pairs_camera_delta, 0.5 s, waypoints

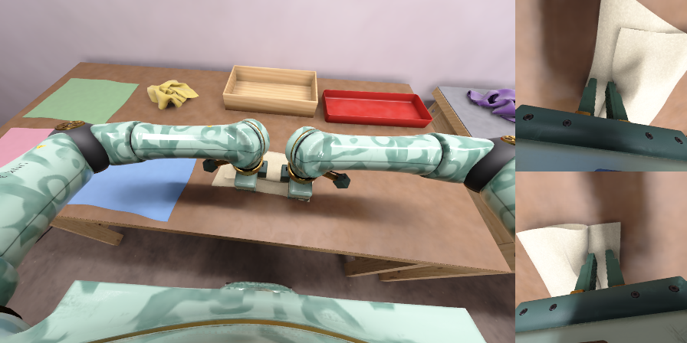R 102 45 522, 3 39 92, -13 92 -38, 15. L -20 28 533, 2 38 92, 12 -92 38, 16. Base. Camera 480, 0 -54 -84

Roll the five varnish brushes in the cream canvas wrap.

R: position x=+2 y=-8 z=+10 rotation rx=-4.2 ry=-0.3 rz=+0.6 grip=+20 | L: position x=+1 y=-8 z=+10 rotation rx=-4.5 ry=-0.6 rz=+0.6 grip=+20 | base forward=+0 left=+0 turn_left=+0.0
